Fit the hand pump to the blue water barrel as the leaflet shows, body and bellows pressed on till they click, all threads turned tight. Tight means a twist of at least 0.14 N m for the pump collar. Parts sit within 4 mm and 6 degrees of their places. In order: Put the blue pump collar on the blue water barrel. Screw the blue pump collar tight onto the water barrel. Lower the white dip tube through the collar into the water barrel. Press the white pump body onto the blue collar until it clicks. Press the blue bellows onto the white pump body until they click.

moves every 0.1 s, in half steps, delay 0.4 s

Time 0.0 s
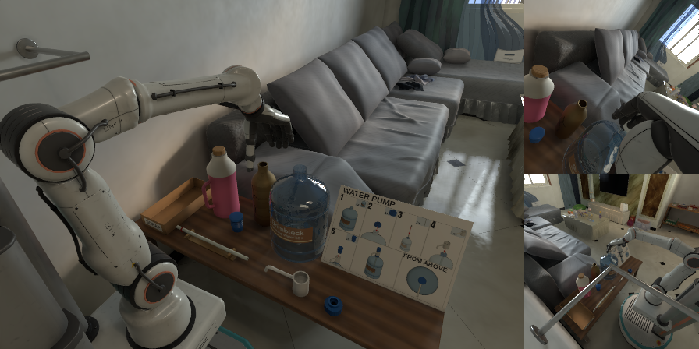C534 R495622461500600500548500588136t521485675i530648677m506649678r482650673l460647646e417553351

hold
R500494500
R500480500e500482500
R502462499e500464500
R502450499e500456500
R499450498e499458498
R499454498e499458498
R499462498e500458500
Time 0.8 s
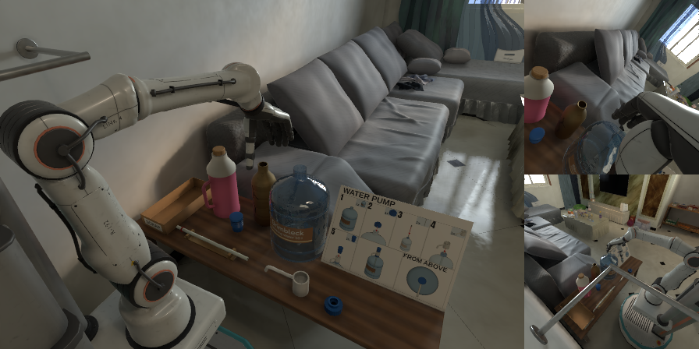C534 R495619461500600500548500588136t521485675i530648677m506649678r482650673l460647646e417552351

R500478500e501464502
hold
hold
hold
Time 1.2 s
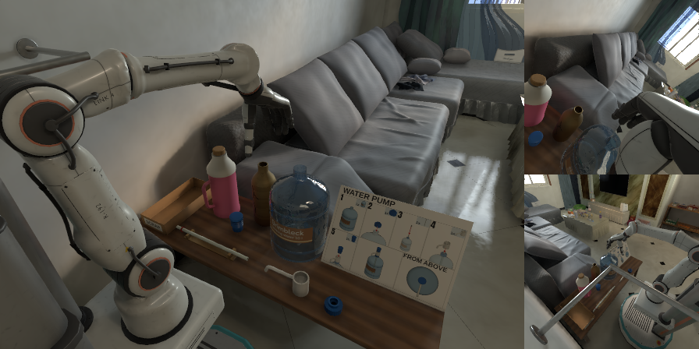C534 R495609461500600500548499588136t521485675i530648677m506649678r482650673l460647646e417542351

hold
hold
hold
Ri501500500r500489502l500498501
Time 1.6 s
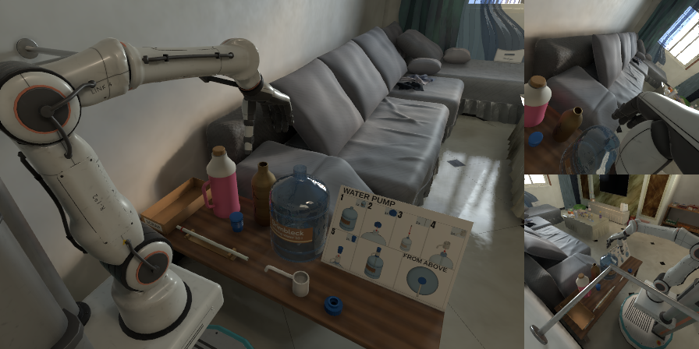C534 R495608461500600500548500588136t521485675i530648677m506649678r482650673l460647646e417538351

Ri502500500m502500500r500447494l502472509
Ri503500500m503500500r502412457l508428497
Rr504424428l510412459
Rr502463436l506441434
Ri501500500r501493467l502480446
Rr501499492l500500475
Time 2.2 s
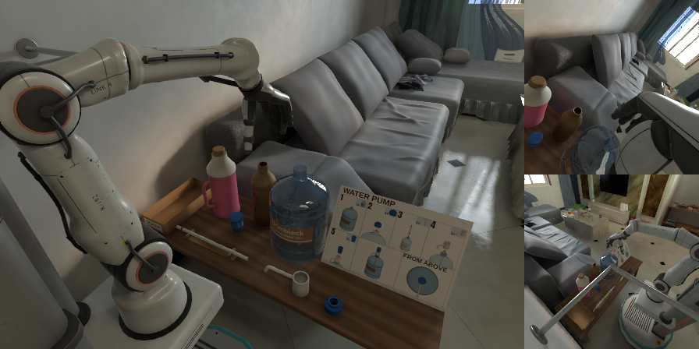C534 R495607461500600500548500588136t521485675i531648677m507649678r482615672l461630653e417538351

Rr501500497l502500496
R502502496t500505501i500492501m500494500r500501494l501501496
R506504491t500511501i500486501m500489500r500501494
R518522477t500512501i500486500m500488500
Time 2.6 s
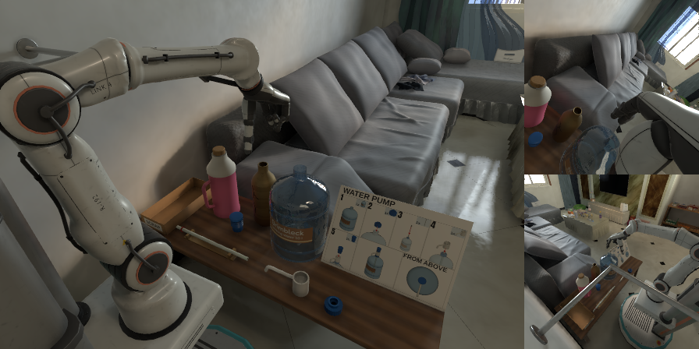C534 R495607461500600500548500588136t521484675i533648677m509649678r485556601l469555590e417538351

R535554459500498500500t500513500i500489500m500488500
R544580447500494500500t500512500i500489500m500488500
R548592442500492500500t500513500i500488500m500488500
R550594438500492500500t500506500i500495500m500488500
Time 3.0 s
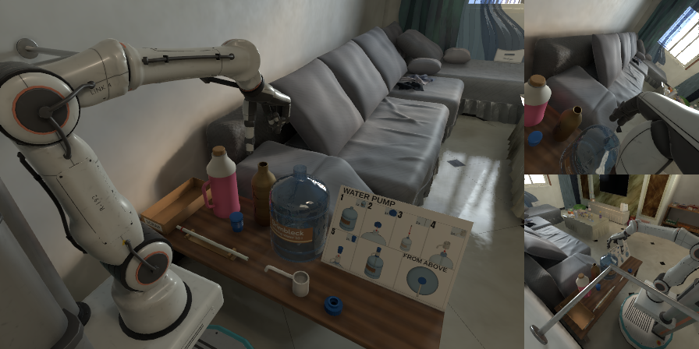C534 R496608460500600500548499588125t522492677i533637678m509641678r486557595l470556585e417538351

R551594437500492500500t500505500i500496500m501495500
R553590436500490500500t500504500m501496500
R553588436499490498500t500509500i500494500m500498500r500501498l500500499
R555586432499490498500t500501500i500499500r500501500l501500500
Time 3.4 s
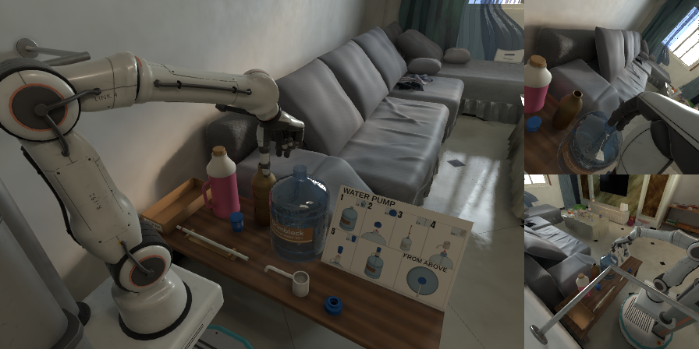C534 R506626449500600500544500590095t522507677i533622678m508626678r486557594l470556585e417537354

R555584432499488498500t500506500i500497500m500496500r500500499l500500499
R557584431499488498500t500498500i500502500m500499500r500500501l500500501
R555584435499488498500m500501500
R553588436499488498500m500502500
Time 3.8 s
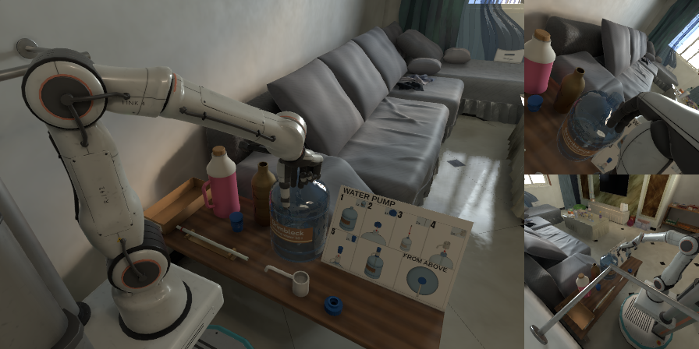C534 R517646435499600501537499593084t522514677i533619678m509621678r486557593l470556584e425536361

R551592437499488498500l501500500
R546596444499490498500
R542602449498490497500
R538604454498490497500
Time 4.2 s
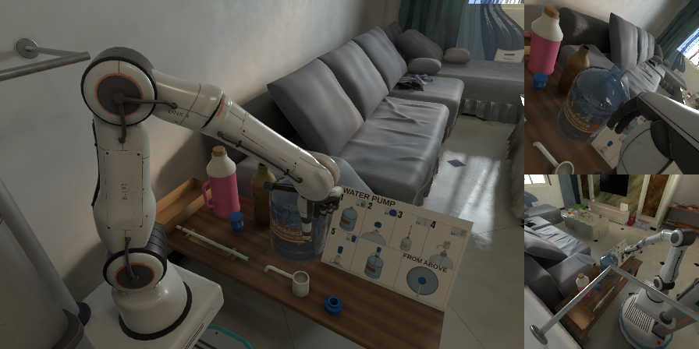C534 R530664421499600501528499596085t522514677i533620678m509620678r486557594l470556585e443538367

R533606460499492498500
R526606467499494498500
R521602473498494497500
R515584482
